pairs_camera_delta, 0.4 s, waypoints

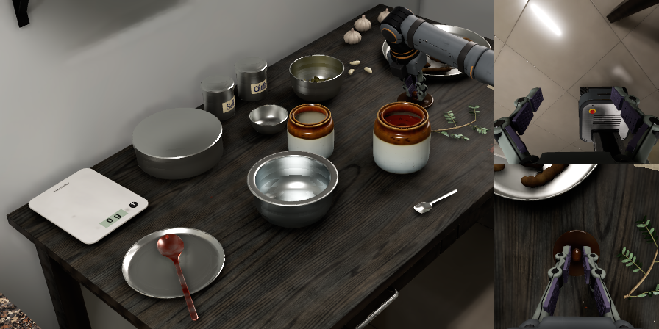R 408 -178 1988, 32 57 76, 74 35 -57, 18. L 205 590 1287, 7 81 59, 0 -59 81, 106. Camera 1846, -7 -81 -59

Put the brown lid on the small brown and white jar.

R: position x=+0 y=+1 z=-2 grip=-18 | L: rotation rx=+0.1 ry=+0.0 rz=+0.0
